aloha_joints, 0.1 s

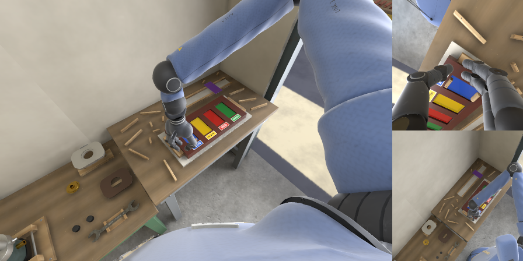R joints 103 22 -119 128 -66 -3 137, 528 -50 95, -2 -3 -100, 56 83 -4, 19, tips 0 -21 177, 15 20 178, -15 20 178. Torso joints 795. Base. Head -13 53. Camera 129 -22 742, 58 -13 -80, -23 -97 0
[1.799, 0.377, -2.070, 2.239, -1.147, -0.058, 2.386, 0.12, 0.000, -0.021, 0.177, 0.015, 0.020, 0.178, -0.015, 0.020, 0.178, 0.795, 0.000, 0.000, 0.000, -0.228, 0.926]

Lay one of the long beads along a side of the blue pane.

[1.805, 0.255, -2.066, 2.251, -1.167, -0.052, 2.081, 0.13, 0.000, -0.022, 0.177, 0.015, 0.020, 0.178, -0.015, 0.020, 0.178, 0.796, 0.000, 0.000, 0.000, -0.228, 0.924]
